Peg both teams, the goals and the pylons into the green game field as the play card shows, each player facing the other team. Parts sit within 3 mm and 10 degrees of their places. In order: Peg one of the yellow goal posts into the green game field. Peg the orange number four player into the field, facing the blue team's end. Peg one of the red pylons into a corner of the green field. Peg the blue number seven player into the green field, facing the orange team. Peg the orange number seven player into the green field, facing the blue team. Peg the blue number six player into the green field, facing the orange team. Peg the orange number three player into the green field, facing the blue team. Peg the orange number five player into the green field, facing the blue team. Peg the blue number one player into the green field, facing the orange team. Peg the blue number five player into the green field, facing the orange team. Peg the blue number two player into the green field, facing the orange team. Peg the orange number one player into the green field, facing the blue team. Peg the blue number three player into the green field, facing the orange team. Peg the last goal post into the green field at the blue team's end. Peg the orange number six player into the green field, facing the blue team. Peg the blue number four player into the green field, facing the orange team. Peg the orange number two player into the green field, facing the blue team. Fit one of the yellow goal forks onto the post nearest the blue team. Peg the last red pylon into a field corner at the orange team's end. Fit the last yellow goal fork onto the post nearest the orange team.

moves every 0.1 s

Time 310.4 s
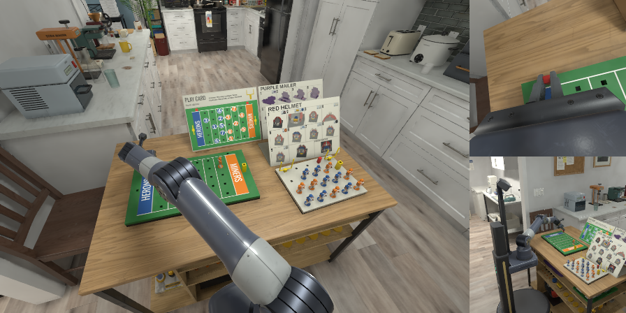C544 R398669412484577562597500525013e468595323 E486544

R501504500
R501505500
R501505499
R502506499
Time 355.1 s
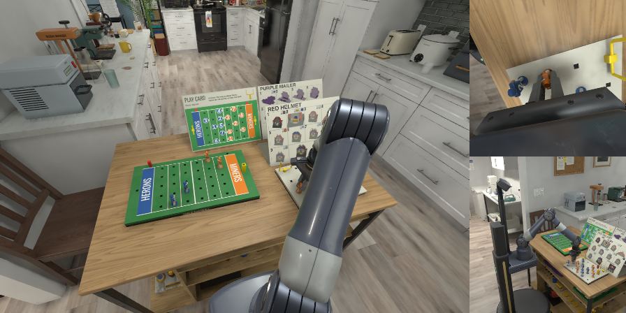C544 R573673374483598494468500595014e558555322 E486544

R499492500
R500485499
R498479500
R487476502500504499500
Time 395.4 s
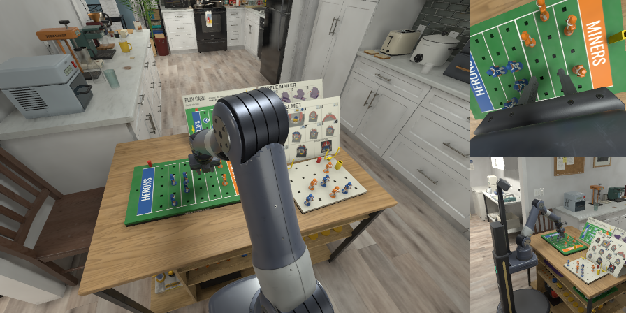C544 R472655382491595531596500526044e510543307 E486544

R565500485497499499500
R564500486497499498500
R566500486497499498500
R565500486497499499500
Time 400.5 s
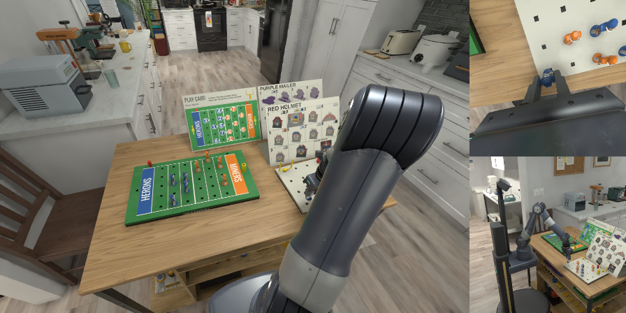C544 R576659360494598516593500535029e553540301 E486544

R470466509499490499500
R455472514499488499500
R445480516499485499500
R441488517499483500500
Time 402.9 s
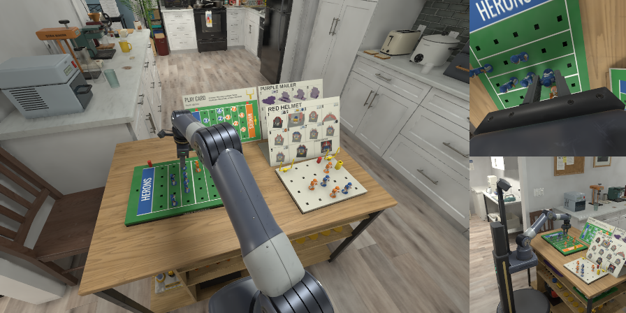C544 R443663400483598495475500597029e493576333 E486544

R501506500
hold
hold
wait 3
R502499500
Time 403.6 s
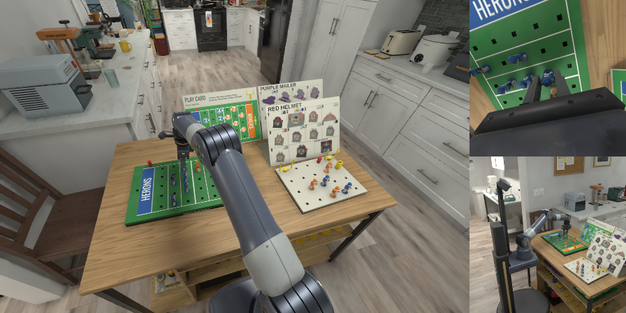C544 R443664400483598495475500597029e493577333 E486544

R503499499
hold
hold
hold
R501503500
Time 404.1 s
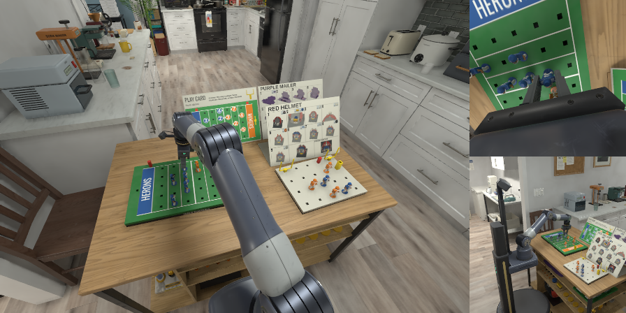C544 R443664400483598495475500597029e493576333 E486544

R501507500
R501508500
R501507500
R501507499
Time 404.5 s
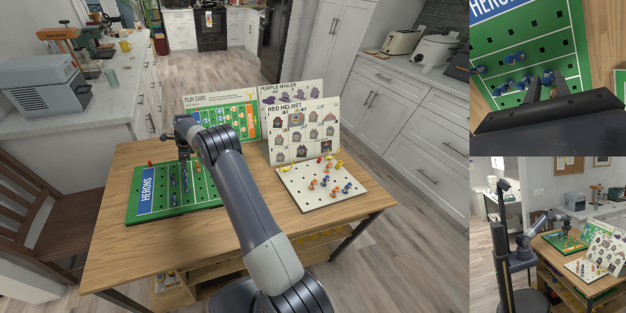C544 R443667400483598495475500597029e493578334 E486544

R501507499
R501506499
R501505500
hold
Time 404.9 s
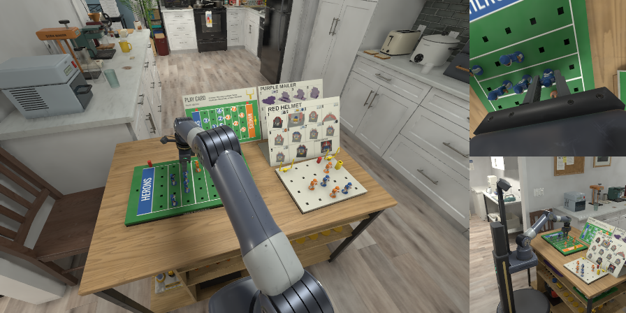C544 R443670400483598495475500597029e493579335 E486544

hold
R501499499
hold
R501499499500500499510
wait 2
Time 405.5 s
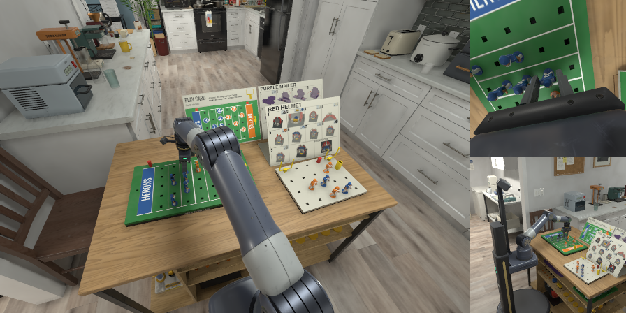C544 R443670400484599495475501597039e492580335 E486544

hold
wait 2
R501493499
R501486499
R503474499
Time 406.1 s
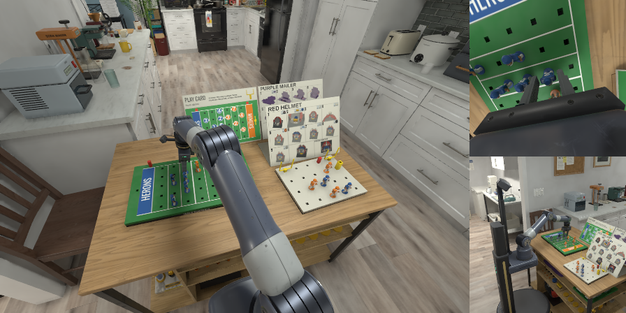C544 R443669400484599495475500597039e493578334 E486544

R508468498
R529475496
R551489492500499500495
R562496490
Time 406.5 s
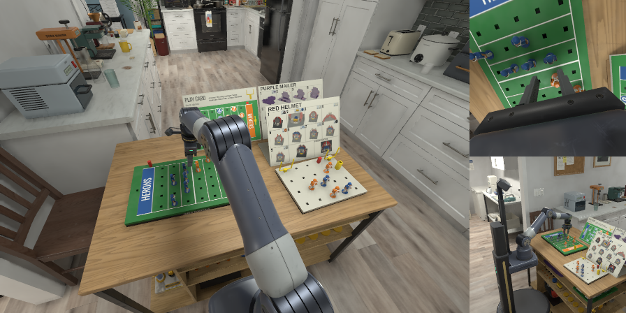C544 R455658399484599496475500597039e500568331 E486544

R563499489
R561500490500499500500
R563500490
R563499490500499500500
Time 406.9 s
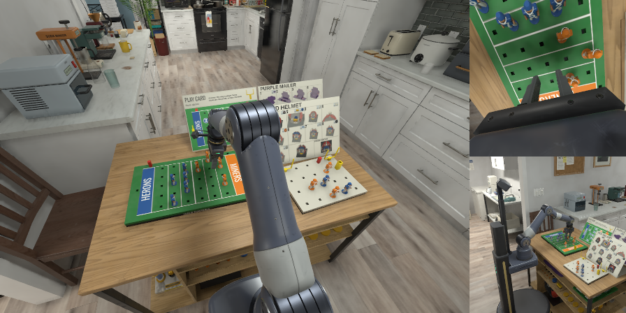C544 R481658395483598496474500596034e513557327 E486544

R562499490
R562499490500499499500
R562499490500498499500
R562500490
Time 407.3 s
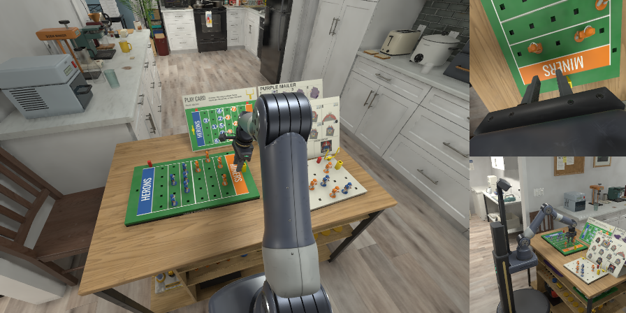C544 R505658391483598495472500596034e526552324 E486544

R562500490
R562500490500499499500
R562499490
R561499490500499500500
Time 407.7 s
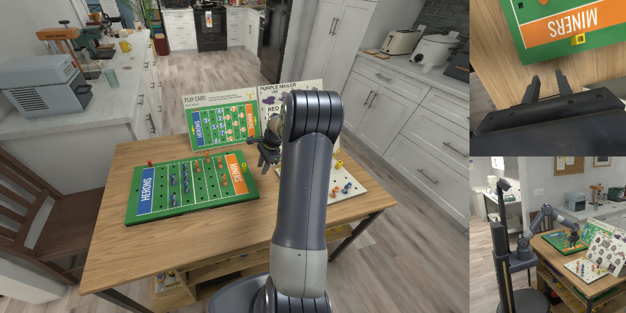C544 R534658387483598495470500596034e538550321 E486544

R562499490500499500500
R562500490500499499500
R562500490500499499500
R561500490
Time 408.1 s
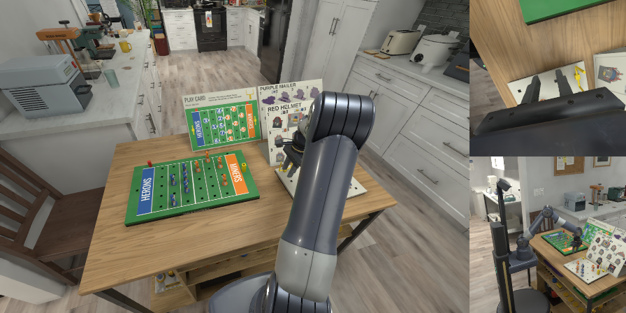C544 R561658383483598495469500595034e550550320 E486544

R559500491500499499500
R552500492
R543502493
R528503495500499500500
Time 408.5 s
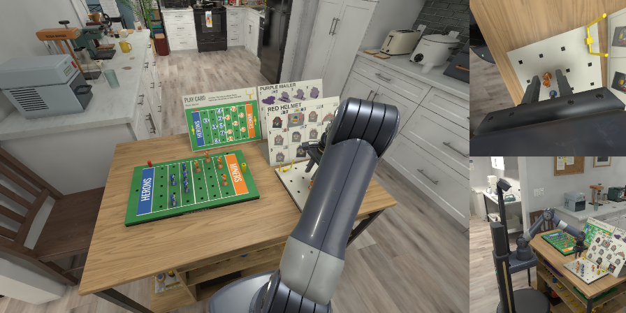C544 R584659380483598495468500595034e561554319 E486544

R516504497
R507502498
hold
hold
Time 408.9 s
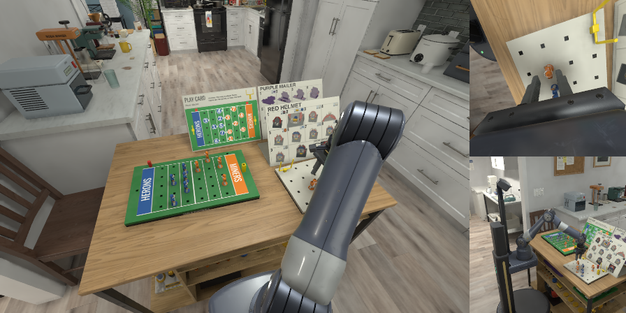C544 R588660379483598495467500595034e564555319 E486544

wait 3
R499500500
R498500500
hold
hold
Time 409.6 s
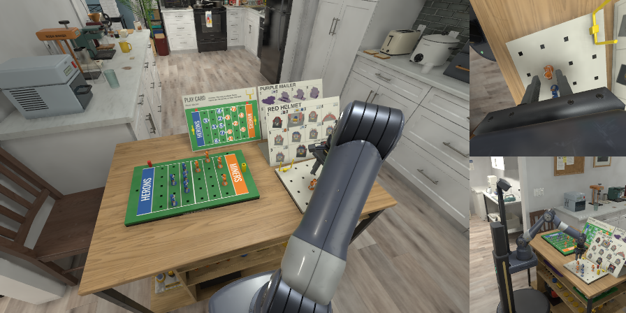C544 R588660379483598495467500595034e563555320 E486544

hold
R500507499
R500516499
R500524500
R500526500
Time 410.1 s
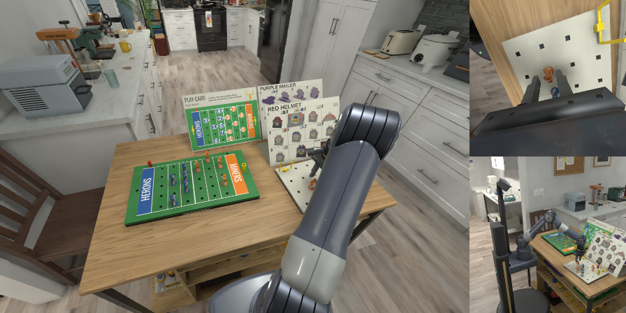C544 R588666379483598495467500595034e565558322 E486544

R500521499
R500513499
R500505499
hold
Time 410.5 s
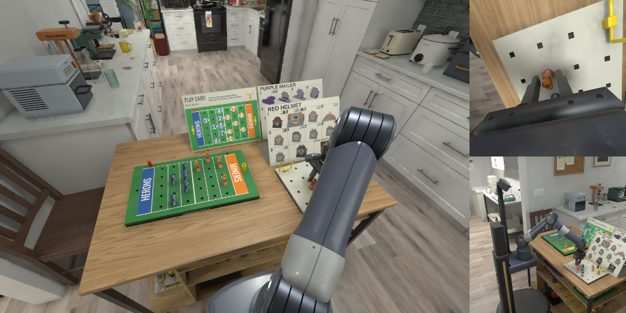C544 R588673379483598495467500595034e566561324 E486544

hold
R500499500500500499466
hold
R499499500500500500500
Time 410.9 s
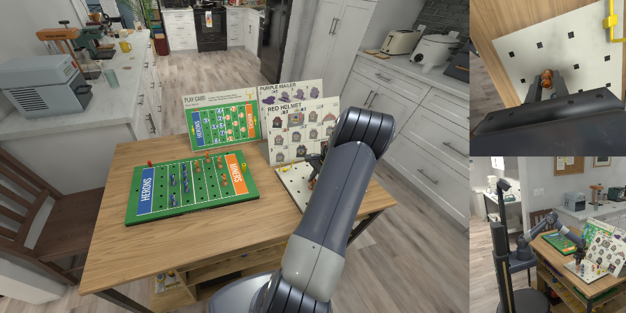C544 R588673379484599494467500595025e566561324 E486544

hold
hold
hold
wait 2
R500496499
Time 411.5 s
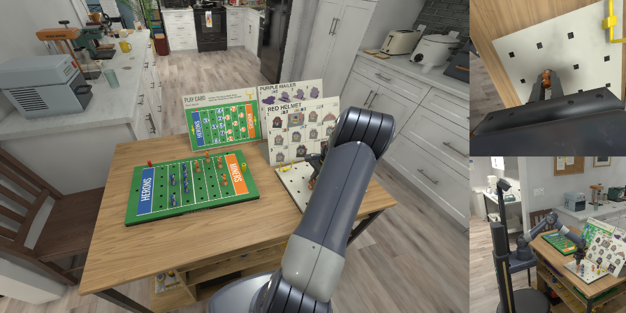C544 R588673379484598494467500595014e566561324 E486544

R500492499
R500485499
R497479499500501500500
R486475497500505500500
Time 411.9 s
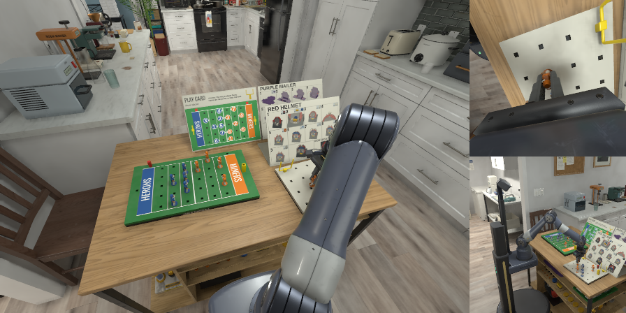C544 R587666379484599495469500595014e564558322 E486544

R471477496500509499500
R456485494499514498500
R445493493499518498500
R439498492500522499500
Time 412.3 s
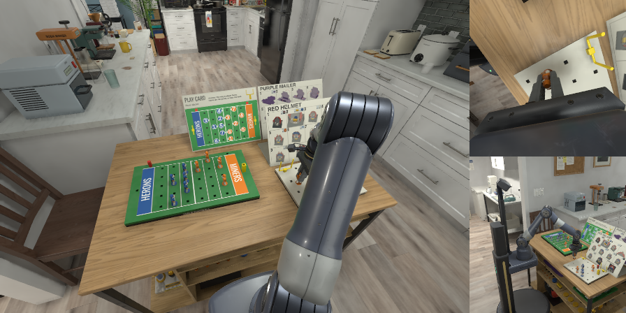C544 R567660377486599498491501600014e554549317 E486544

R438499492500524499500
R439500492500525499500
R440500493500526499500
R439500493500527500500
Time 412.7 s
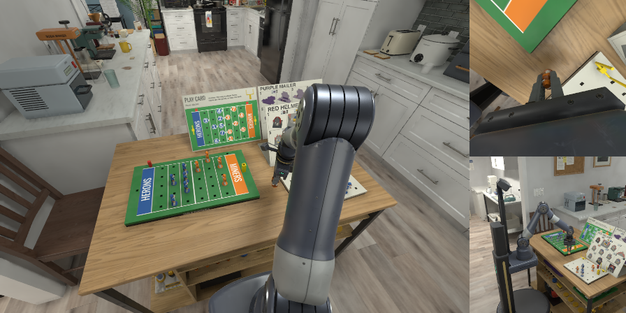C544 R541660374489599503529501596014e541543312 E486544

R438499493501528500500
R439499492501528501500
R440499492501528501500
R441499493501527501500
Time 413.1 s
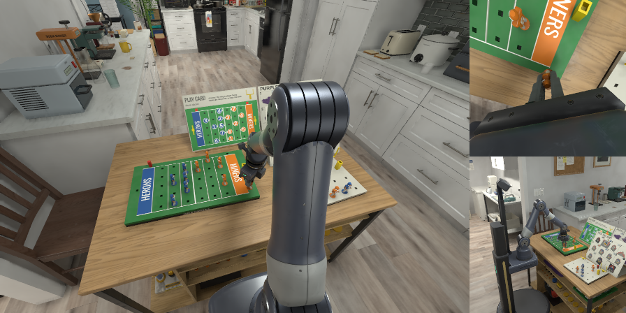C544 R514660370492599509565499576014e528540307 E486544

R440500493501526502500
R439500493501526502500
R440499493502525502500
R440499493502523503500
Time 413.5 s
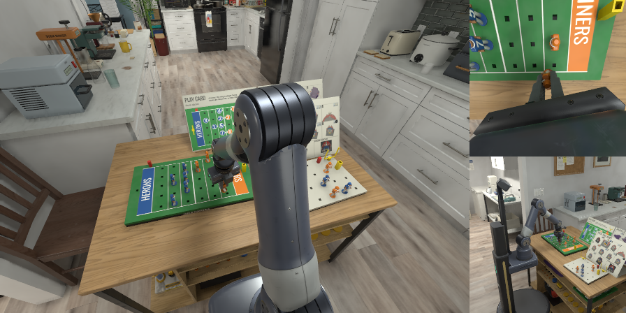C544 R491660368495599513587498550014e516541305 E486544

R443501493501520503500
R451505494501516502500
R462509495501512502500
R478510497501507502500
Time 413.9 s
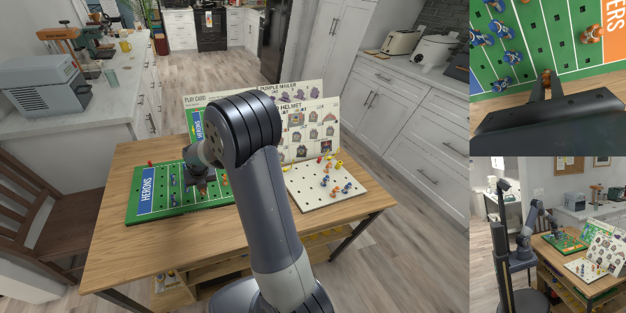C544 R469663365496599517597500526014e506544305 E486544

R492509499
R500505500
hold
hold
hold
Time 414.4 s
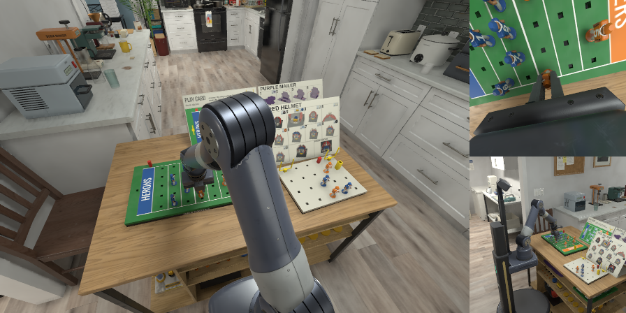C544 R468665365495598517597500525014e504545307 E486544

hold
hold
R502499500
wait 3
R501502499
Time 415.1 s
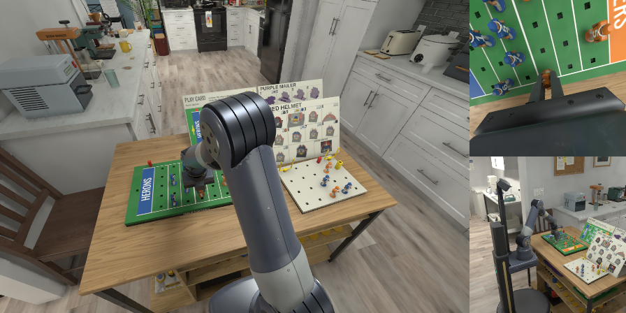C544 R468665365495598517597500525014e504545307 E486544

R500505499499500499500
R500507499
R500508500
R501508499
